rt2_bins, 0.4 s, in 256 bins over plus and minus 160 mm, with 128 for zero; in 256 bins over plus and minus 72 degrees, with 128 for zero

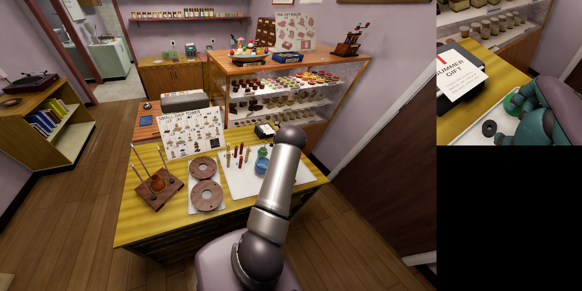R 626 -504 72, 42 16 -90, 35 -94 0, 22, tips 15 21 125, 15 72 126, 7 44 74, -10 40 66, -22 39 59. Base. Camera 21 127 774, 68 -22 -70, -30 -95 0

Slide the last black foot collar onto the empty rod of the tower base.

0 129 129 122 128 127 130 198 128 128 128 128 128 128 128 128 128 128 128 128 128 128 128 128 128 128
